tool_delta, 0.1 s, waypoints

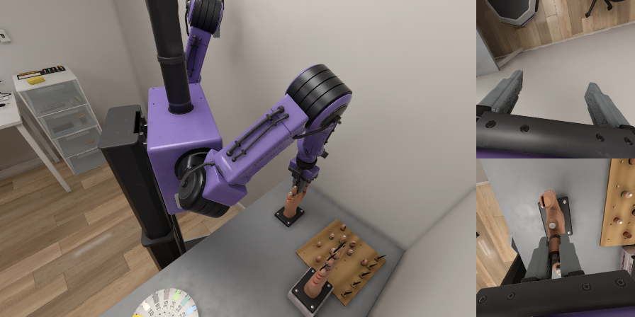R 239 642 564, 0 100 0, 66 0 -75, 17. L -103 218 1081, 0 100 0, -28 0 96, 94. Base. Camera 816, 1 66 75, 100 -1 0

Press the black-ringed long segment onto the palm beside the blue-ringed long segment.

R497500512500500500483 L500500500 B500500500
